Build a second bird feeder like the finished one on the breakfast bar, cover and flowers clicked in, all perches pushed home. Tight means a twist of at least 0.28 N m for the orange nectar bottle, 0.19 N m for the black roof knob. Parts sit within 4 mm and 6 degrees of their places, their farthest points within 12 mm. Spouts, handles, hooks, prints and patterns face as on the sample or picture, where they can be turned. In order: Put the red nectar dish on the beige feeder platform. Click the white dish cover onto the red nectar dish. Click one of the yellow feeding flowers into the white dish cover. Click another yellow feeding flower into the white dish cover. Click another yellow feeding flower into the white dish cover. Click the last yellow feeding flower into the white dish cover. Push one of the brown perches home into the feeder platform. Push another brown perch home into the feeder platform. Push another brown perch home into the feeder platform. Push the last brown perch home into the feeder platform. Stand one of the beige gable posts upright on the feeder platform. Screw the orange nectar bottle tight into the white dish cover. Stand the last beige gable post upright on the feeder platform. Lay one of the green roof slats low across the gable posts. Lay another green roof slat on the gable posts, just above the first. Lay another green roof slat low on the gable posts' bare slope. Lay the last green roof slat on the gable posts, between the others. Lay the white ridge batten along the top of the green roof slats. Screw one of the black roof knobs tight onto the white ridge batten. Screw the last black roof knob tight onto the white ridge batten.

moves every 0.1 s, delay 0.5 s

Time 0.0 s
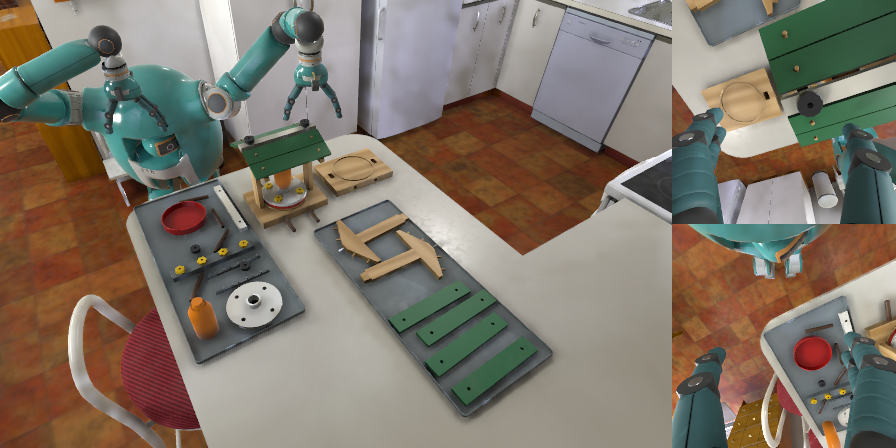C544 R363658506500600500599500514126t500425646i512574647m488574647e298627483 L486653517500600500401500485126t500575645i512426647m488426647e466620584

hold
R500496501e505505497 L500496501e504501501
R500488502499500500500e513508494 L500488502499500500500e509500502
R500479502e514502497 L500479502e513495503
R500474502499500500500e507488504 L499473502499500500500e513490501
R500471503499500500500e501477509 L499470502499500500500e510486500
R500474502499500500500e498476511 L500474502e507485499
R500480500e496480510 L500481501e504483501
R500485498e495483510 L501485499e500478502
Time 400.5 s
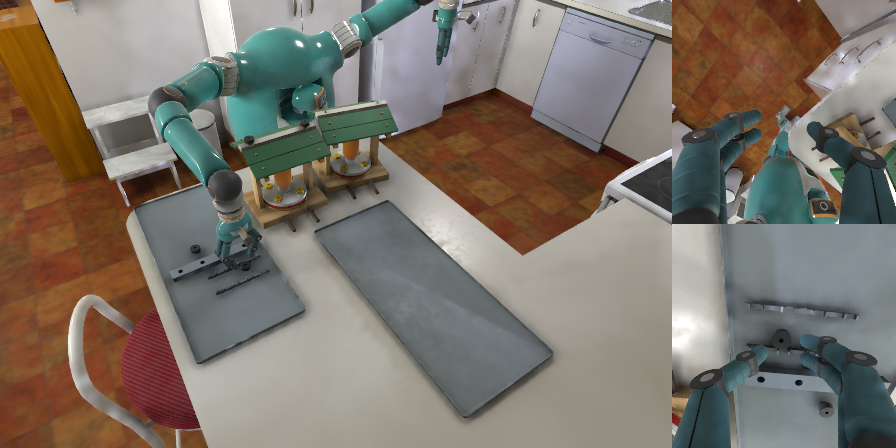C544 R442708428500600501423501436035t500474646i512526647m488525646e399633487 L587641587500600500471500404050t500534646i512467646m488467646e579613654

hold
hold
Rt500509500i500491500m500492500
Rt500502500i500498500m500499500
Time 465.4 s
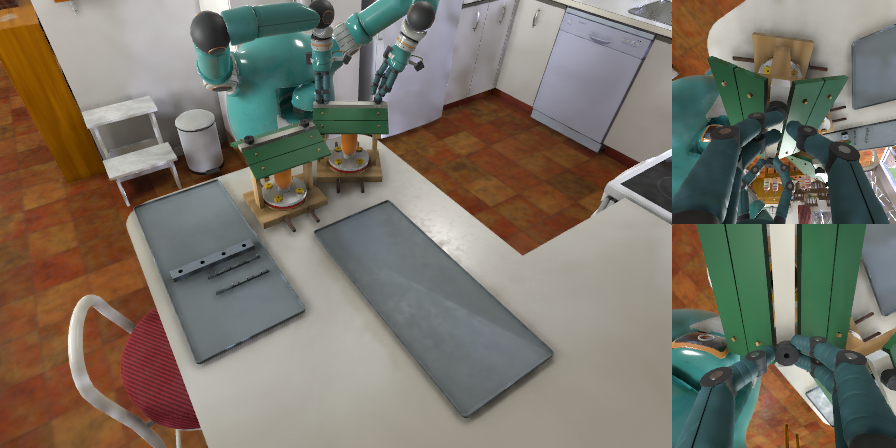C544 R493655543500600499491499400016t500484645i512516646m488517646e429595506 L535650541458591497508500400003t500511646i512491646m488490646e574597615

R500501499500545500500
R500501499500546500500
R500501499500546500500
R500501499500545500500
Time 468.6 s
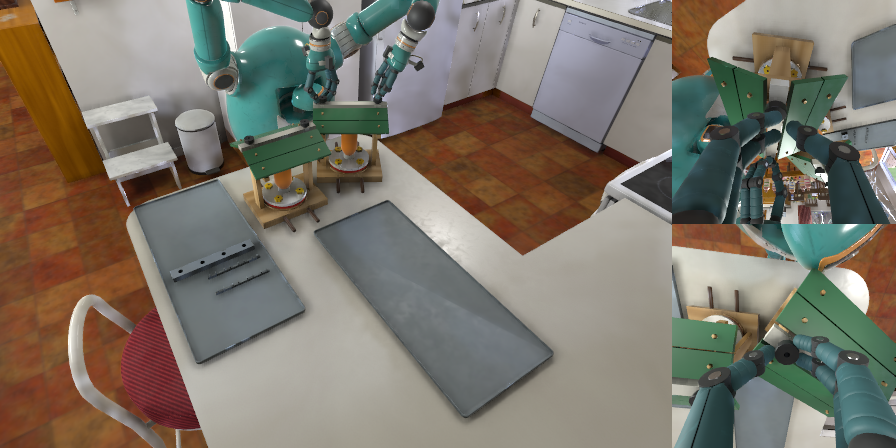C544 R492654542500600500572500570021t500482645i512518646m488520646e422574531 L535650541458591497508500400004t500511646i512490647m488490646e574597615

R502501500501444500500
R502501500500444500500
R502500501500444500500e507514489 Li500496502
R501500502500444500500
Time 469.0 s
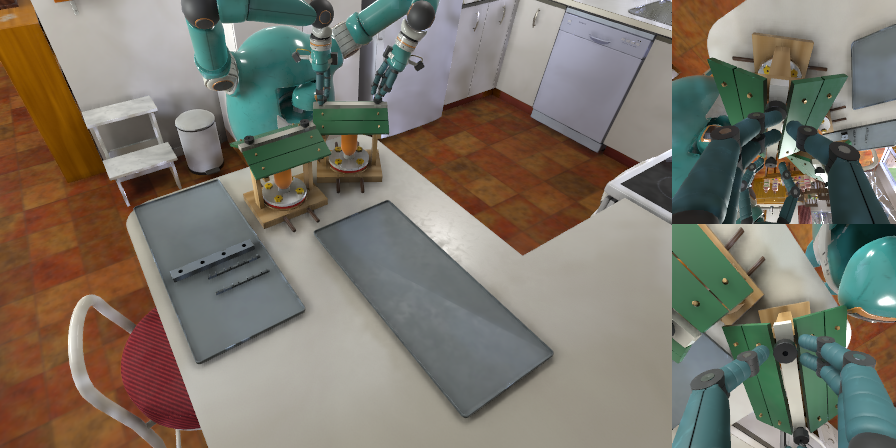C544 R493654541500600500500500600034t500474645i512524646m488526646e424584516 L535650541458591497508500400004t500511646i512490647m488490646e574597615

R500500501500444500500 Li500496502
R501500501500444500500 L500502499
R501501501500444501500e506512492
R500501501500444501500 Li500496502
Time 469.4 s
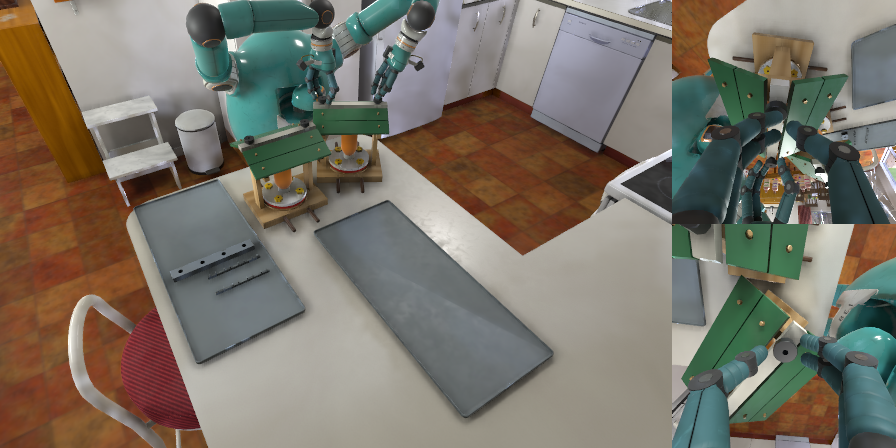C544 R493654541500600500426500568036t500473645i512526646m488526646e427592508 L535650541458591497508500400004t500511646i512490647m488490646e574597615

R500499501500444500500e505512493
R500500501500444500500
R499500501500444500500 L501503500
R499501500500444500500e508518492 Li500497501
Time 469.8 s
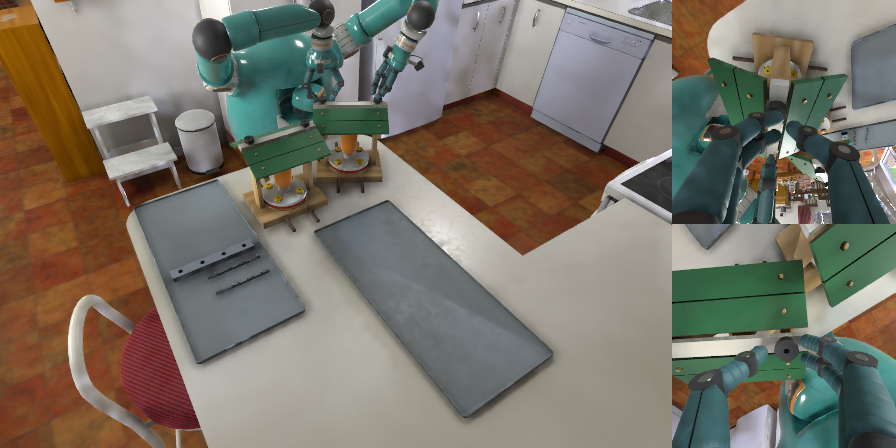C544 R494654542500600500400500491036t500473645i512526646m488526646e430599503 L535650540458591497508500400004t500511646i512490647m488490646e574598615

R499501500500444500500
R500500500500444500500 L500503500
R500501500500444501500e507514495
R499500500500444501500e502504498 Li500497501
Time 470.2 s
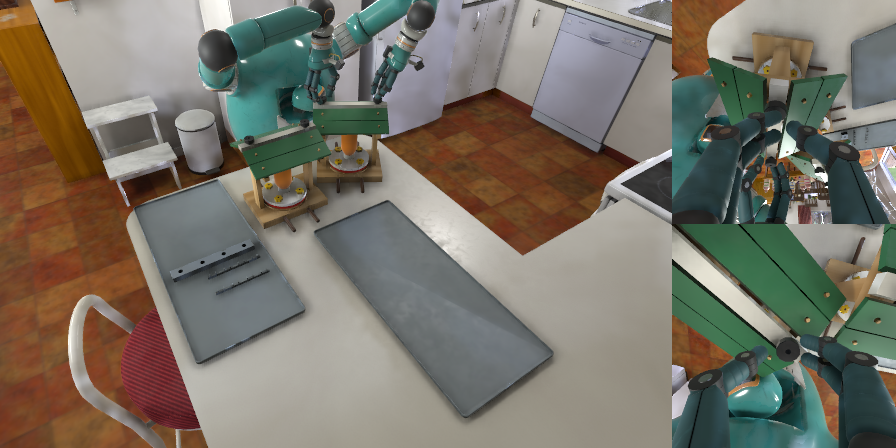C544 R493653542500600500439500421036t500473645i512526646m488526646e433604500 L535650540458591497508500400004t500511646i512490647m488490646e574597615

R499500499500444500500e499499500
R499500499500444500500e499501499
R500500499500444500500e499498501
R500501499500445501500e501501500
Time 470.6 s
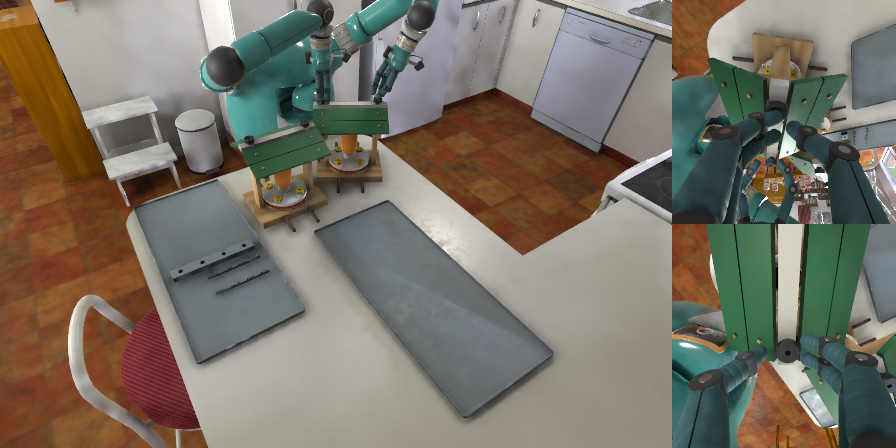C544 R493654542501600500517500401036t500473645i512526646m488526646e436612497 L535650541458591497508500400004t500511646i512490647m488490646e574597615

R500500499500450501500e501504498
R500501499500458500500 L501503500
R501502499500470500500
R501501499500482500500
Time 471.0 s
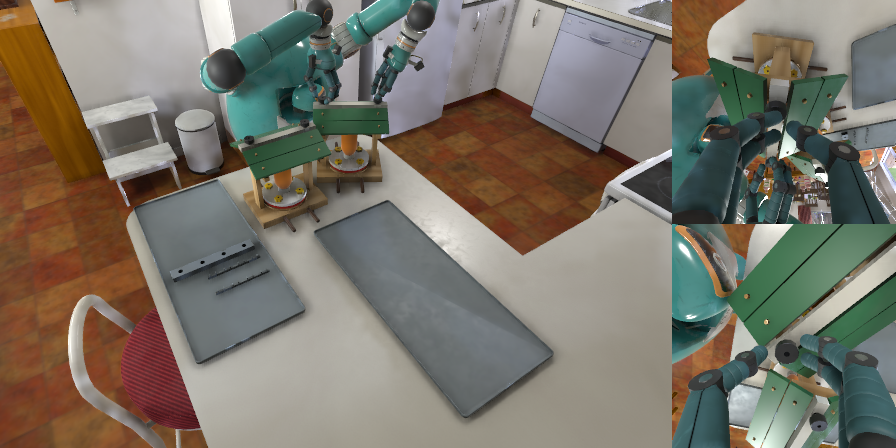C544 R492654542501600500584499446036t500473645i512526646m488526646e437613496 L535650541458591497508500400004t500511646i512490646m488490646e574598615

R500501500500492500500 L500503500
R500500500
hold
Li500497502
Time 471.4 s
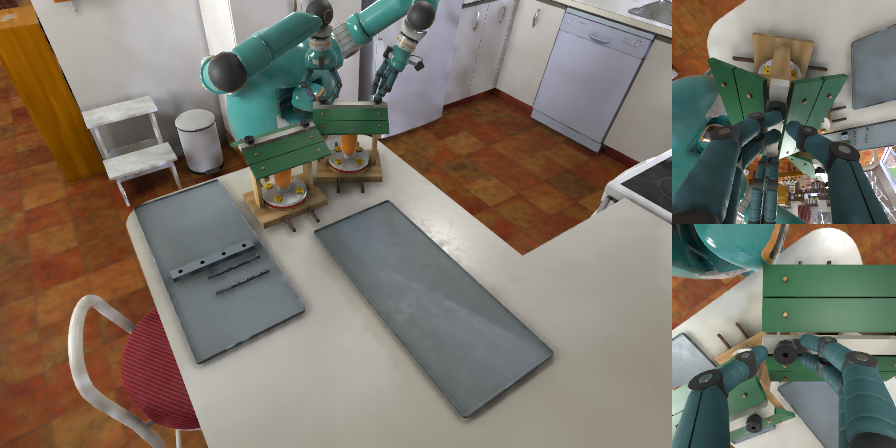C544 R492654542500600500599500511036t500473645i512526646m488526646e437615496 L535650541458591497508500400004t500511646i512490646m488490646e574598615

Rt500503500i500497500m500496500
R500499499t500511500i500489500m500488500
hold
R500499499t500502500i500498500m500498500
R500500499t500510496i500493497m500492497
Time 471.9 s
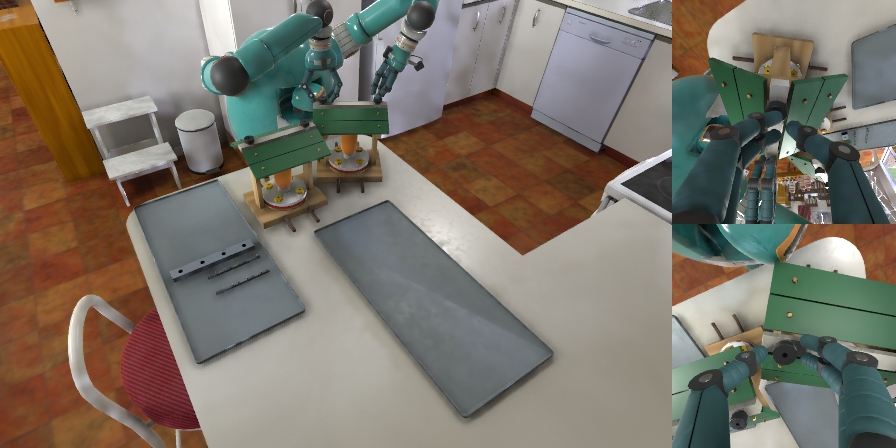C544 R492654542500600500597500522036t500473645i512526646m488526646e439617495 L535650541458591497508500400004t500511646i512490646m488490646e574598615

Rt500519490i500487494m500484493
Rt500525487i500482492m500479491
Rt500521490i500486494m500482492
Rt500515494i500489497m500485495 L501502500
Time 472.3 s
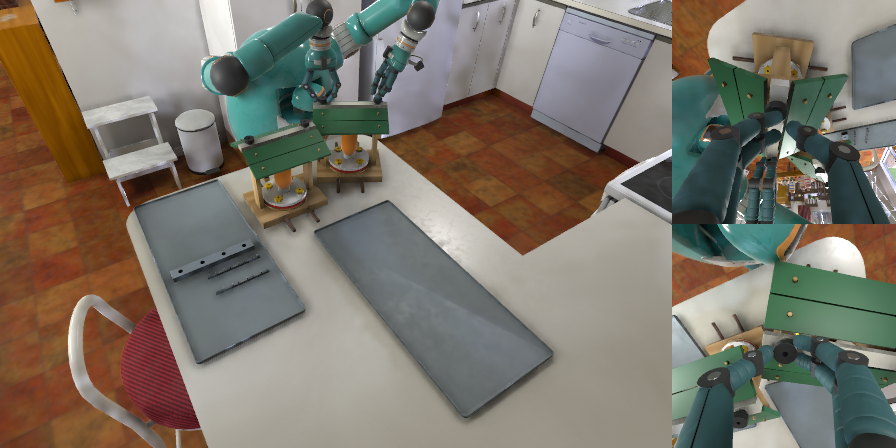C544 R492654541500600500597500522020t500481646i512517646m488519647e438617495 L535650541458591497508500400004t500511646i512490646m488490646e574598615

hold
hold
L500503500i500497502
hold
R500499499
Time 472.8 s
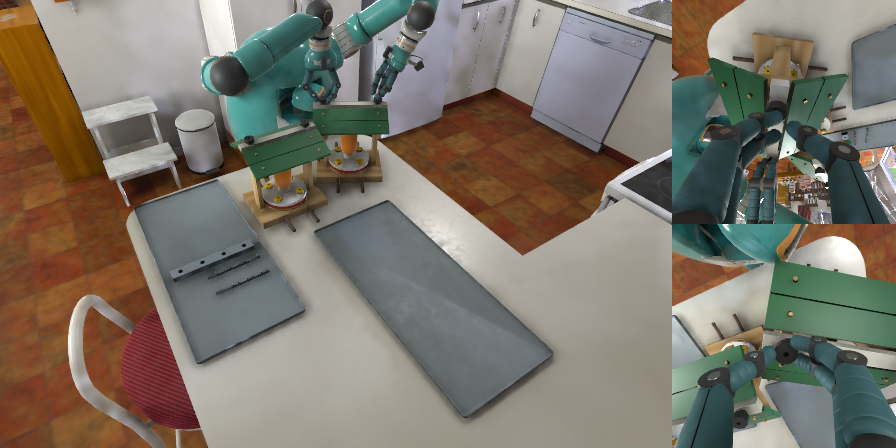C544 R492654541500600500597500522016t500484644i512515645m488518646e438617495 L535650541458591497508500400004t500511646i512490646m488490646e574598615

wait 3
R501500500500506500500
R501501500500516500500
R500502500500528500500
R500503500500538500500
R500503500500544500500 Li500496501
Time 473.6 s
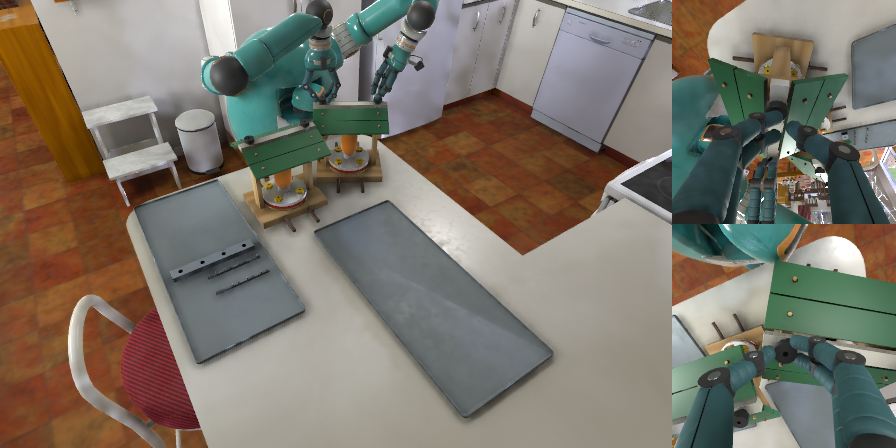C544 R492654541500600500597500522016t500483644i512515645m488518646e438617495 L535650541458591497508500400004t500511646i512490647m488490646e574598615

R501503500500546500500t500519492i500488495m500484494
R500503500501546500500t500522490i500485494m500481493
R500503500501546500500t500524489i500484493m500480492
R500503500500546501500 Li500496502
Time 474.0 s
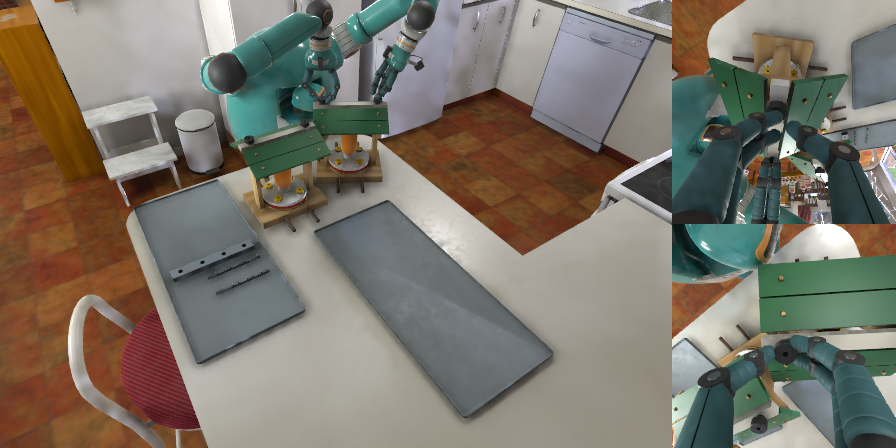C544 R492654541500600500600500492016t500483644i512515645m488517646e437616495 L535650541458591497508500400004t500511646i512490647m488490646e574598615

R501503500500545501500t500523489
R501502500500545500500
R500503499500546500500
R500503499500546500500
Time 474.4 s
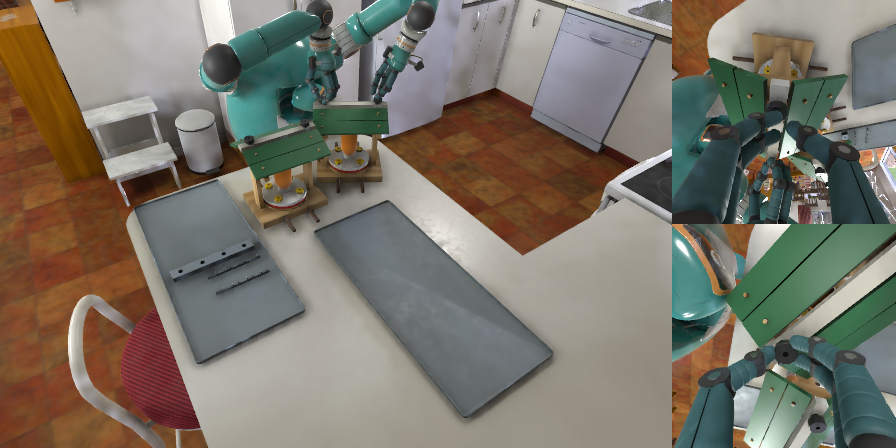C544 R493654542501600500573500432016t500483644i512514645m488517646e435611497 L535650541458591497508500400004t500511646i512490646m488490646e574598615

R500503500500546500500
R500503500500546500500
R500503499501546500500
R500502499501546501500
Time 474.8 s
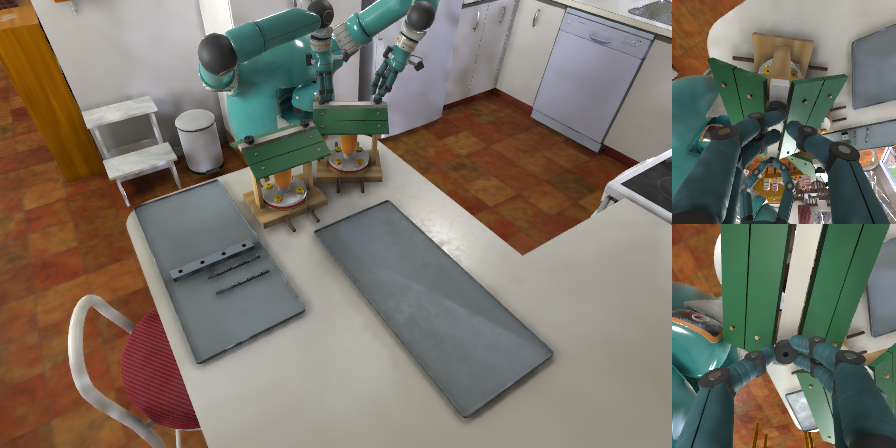C544 R493654542501600500515500401015t500484644i512514645m488517646e433606499 L535650541458591497508500400004t500511646i512490646m488490646e574598615

R500503499500546501500
R500503500500546500500
R500503500500546500500
R500503499500546500500
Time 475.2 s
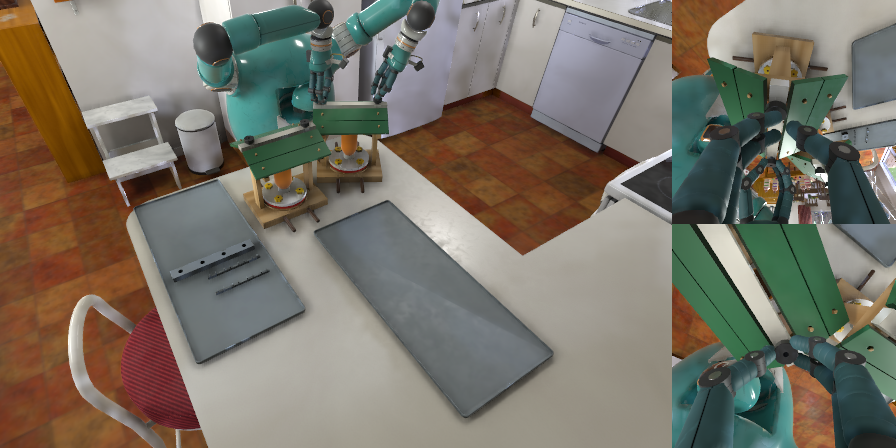C544 R493654542501600500449500414015t500484644i512514645m488517646e430601502 L535650541458591497508500400004t500511646i512490646m488490646e574598615

R500503499500546500500
R500503499500545500500
R500503499500546500500
R500502499500546500500 Li500497502
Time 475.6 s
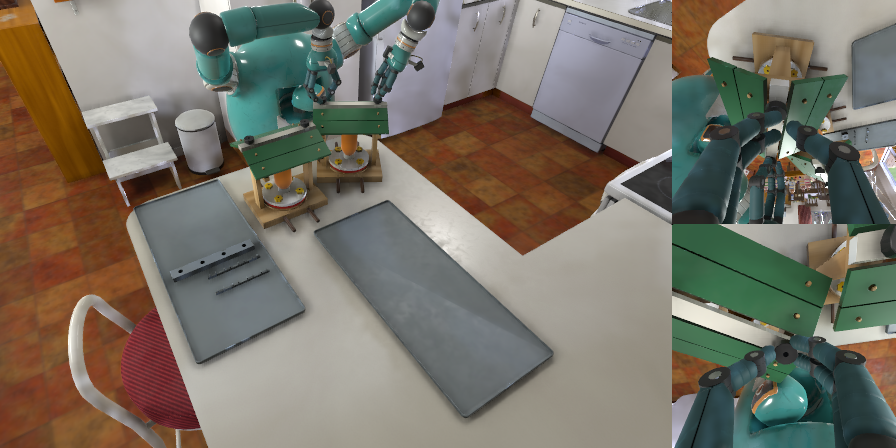C544 R493654541500600500406500465015t500484644i512514645m488517646e428596505 L535650541458591497508500400004t500511646i512490646m488490646e574598615

R500503500500546500500
R500503500500546500500
R500502500500546500500
R500503499500546500500
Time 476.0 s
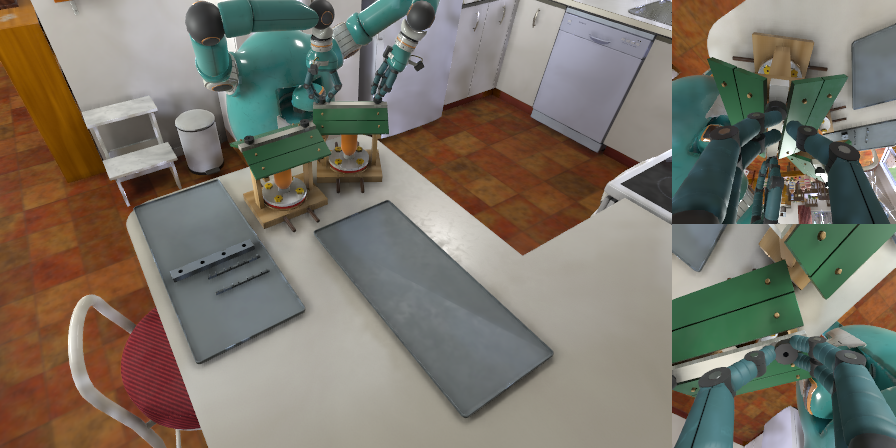C544 R493654541500600500405500531015t500484644i512514645m488517646e426591509 L535650541458591497508500400004t500511646i512490646m488490646e574598615

R500503499500546500500
R500503499500546500500
R499503499500546501500
R499503499500546501500 Li500496502
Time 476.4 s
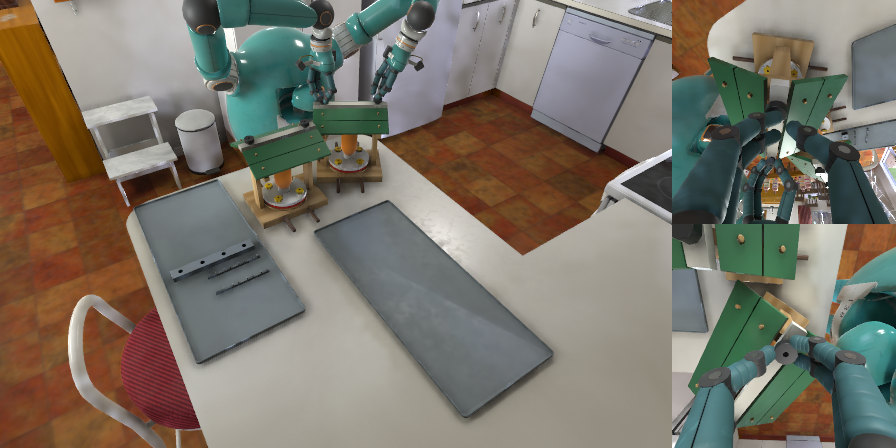C544 R493654541500600500446500584015t500484644i512514645m488517646e425586513 L535650541458591497508500400004t500511646i512490647m488490646e574598615

R500503499499543500500
R500503500499536500500
R500503500500526500500
R500503499500513501500
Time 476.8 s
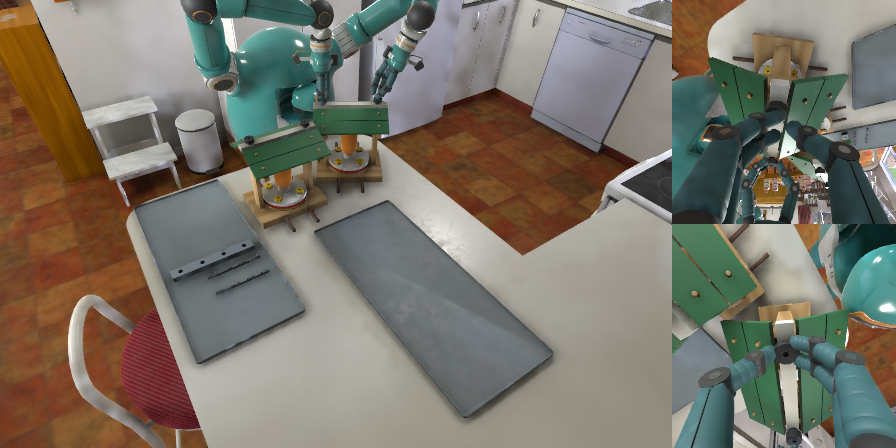C544 R493654541501600500511500599015t500484644i512514645m488517646e423581519 L535650541458591497508500400004t500511646i512490647m488490646e574598615

Li500495502
hold
hold
R500502499
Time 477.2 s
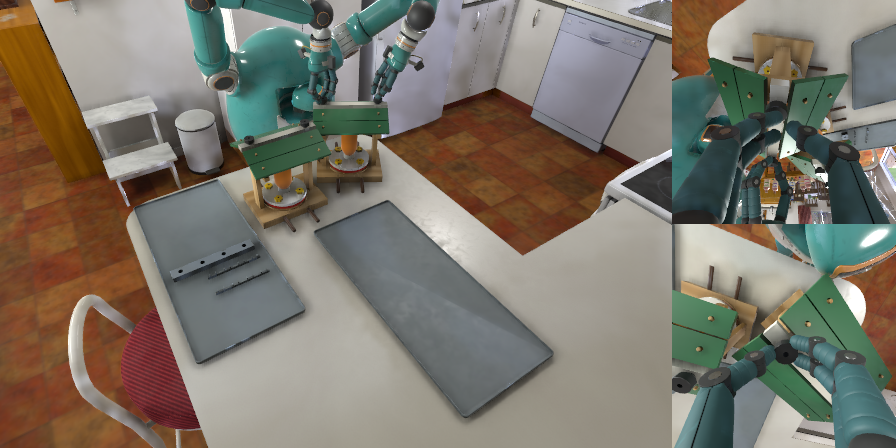C544 R493654541501600500564499577015t500484644i512514645m488517646e422577525 L535650541458591497508500400004t500511646i512490647m488490646e574598615

R500501499e500502496
R500501498500498500500t500522489m500479491e500505492
R500501496500497500500e500506491
R500501496500497500500t500517492i500488495m500483493e500504494
R501501496499497500500e501502497
R501501495499497501500t500520491i500485494m500481492
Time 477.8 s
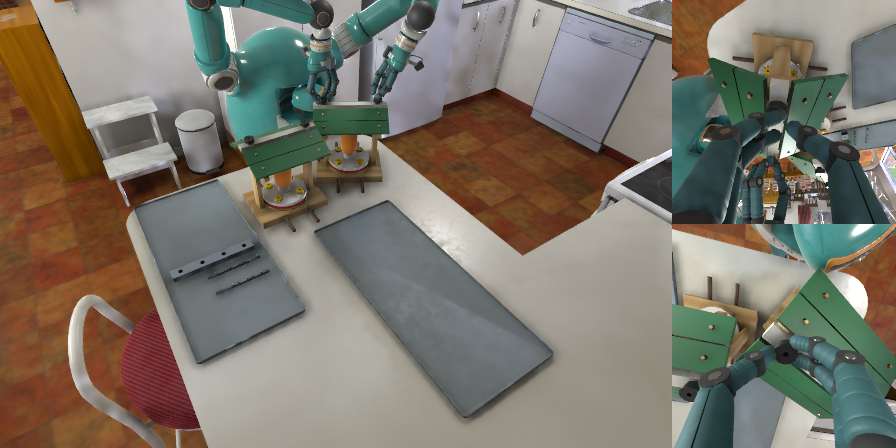C544 R493654541500600500569500572015t500484644i512514645m488517646e423576527 L535650541458591497508500400004t500511646i512490647m488490646e574598615

R500501495500497501500t500519492i500486495m500482493
R500501496500497500500t500516493i500489496m500485494
R501501496t500519492i500487495m500483493
R501501497500499500500t500522490i500485494m500481492 Li500495503
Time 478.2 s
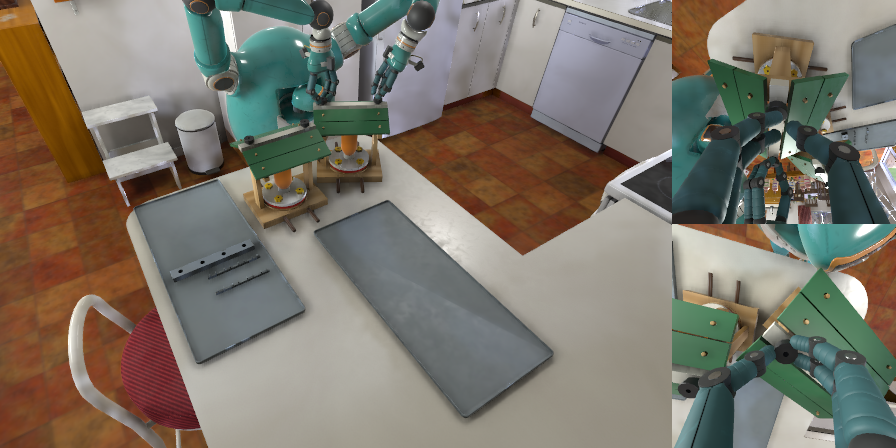C544 R493654540501600500566499575016t500483644i512515645m488517646e422578524 L535650541458591497508500400004t500511646i512490646m488490646e574598615

Rt500523489i500484493m500480491
Rt500520490i500486494m500482492
Rt500519492m500482493 Li500495502
R500501499500499500500t500515494i500490497m500486495
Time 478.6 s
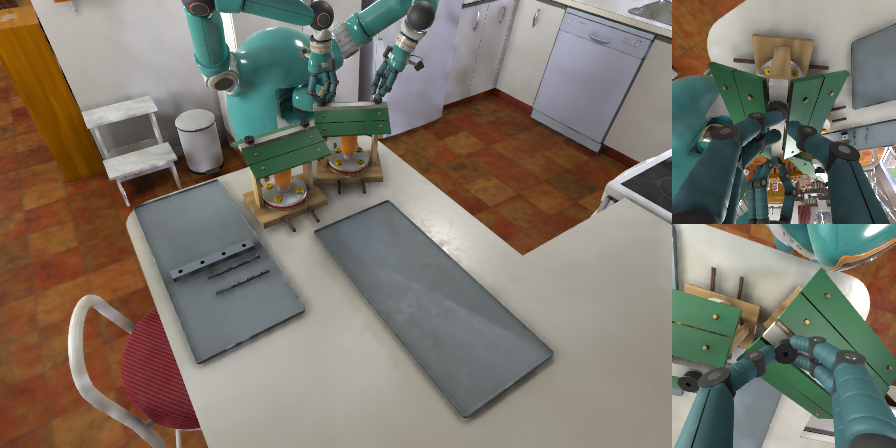C544 R493654538500600500563500577016t500483644i512515645m488517646e422579523 L535650541458591497508500400004t500511646i512490647m488490646e574598615

R500501496500497500500t500517493i500489496m500485494
R501500493500495500500t500519491i500487495m500483493
R501501491500494500500t500522490i500484494m500480492
R502501491500494500500t500521490i500485494m500481492
R502500491499494500500t500516493i500489496m500485494
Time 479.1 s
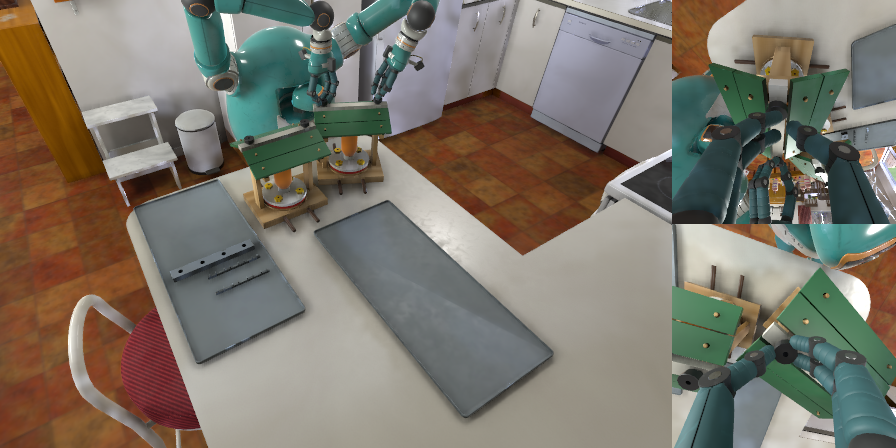C544 R493654538500600500563500578016t500483644i512514645m488517646e422579522 L535650541458591497508500400004t500511646i512490647m488490646e574598615

R502500491499495500500t500519492i500487495m500483493
R502501491500495500500t500518492
R502501492500494500500t500515493i500490496m500486494
R502500492500494500500
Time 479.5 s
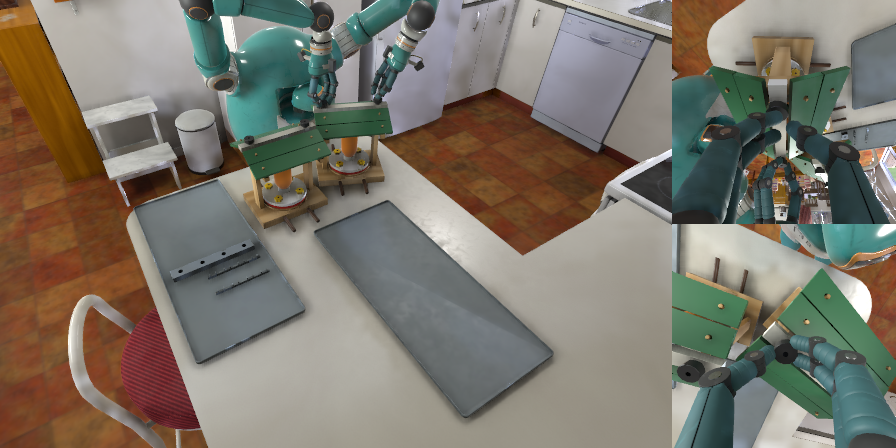C544 R493654535501600500557500582016t500483644i512514645m488517646e422580520 L535650541458591497508500400004t500511646i512490647m488490646e574598615

R503500492500494500500t500517493i500489496m500485494
R503501492500495500500t500516493
R503501492500495500500i500490496
Li500494502
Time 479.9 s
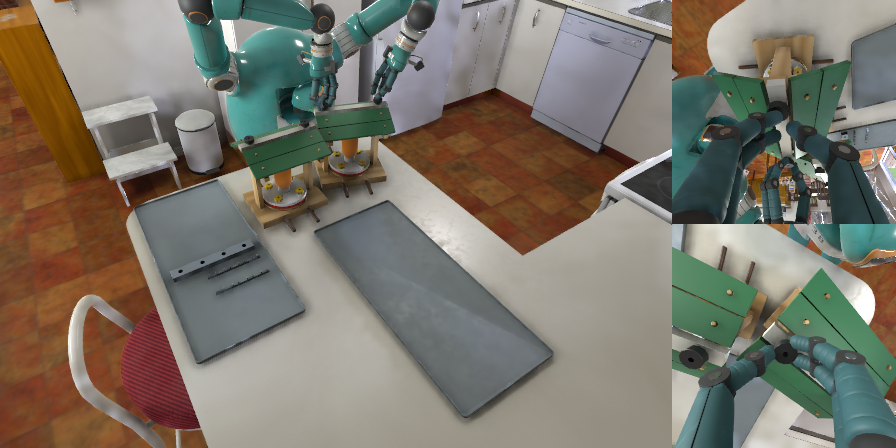C544 R494654531501600500550500587016t500483644i512514645m488517646e422582518 L535650541458591497508500400004t500511646i512490647m488490646e574598615

R501500498t500518492i500488495m500483493
Rt500521490i500486494m500481492
Rt500516493i500490496m500486494
hold
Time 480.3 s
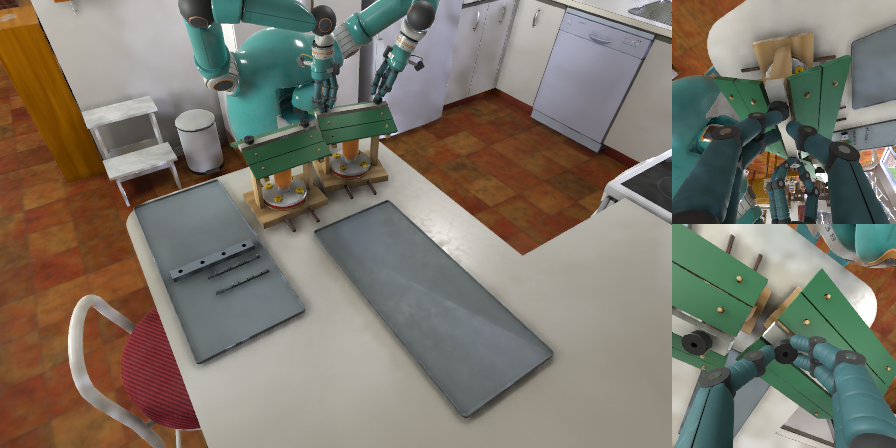C544 R495654528501600500543500590016t500483644i512515645m488517646e422583516 L535650541458591497508500400004t500511646i512490647m488490646e574598615

hold
R501501500
Li500495502
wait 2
R500500499t500508497i500495498m500493497 L500502500
R500499499500498500500t500499500i500499500m500499500
R501499500500491500500t500498500i500501500m500501500 L500503500
R501498500500482500500t500497500i500502500m500502500
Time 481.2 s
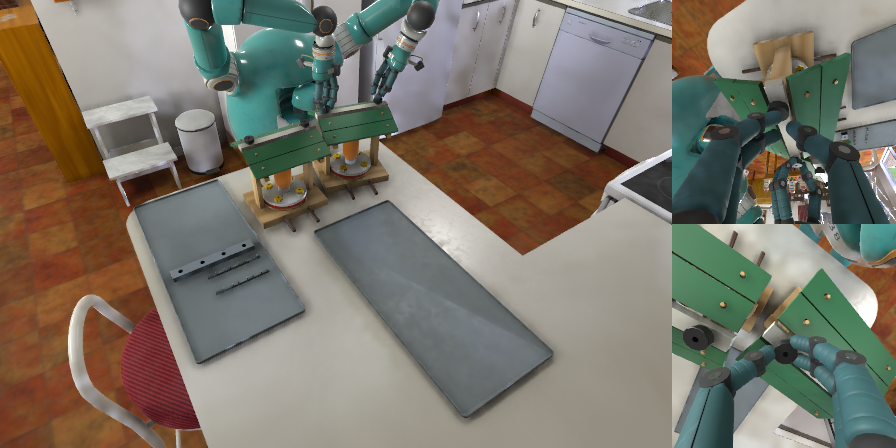C544 R495654527501600500541500591016t500483644i512515645m488517646e422584516 L535650541458591497508500400004t500511646i512490647m488490646e574598615

R501498499500466500500t500497500i500504500m500504500
R501499499500452501500t500494500i500508500m500506500
R501500500500446501500i500509500e503513487
R501501501500445500500i500507501 L501503500
R501501501500445500500t500498501i500503501
R501500500500444500500e504512489
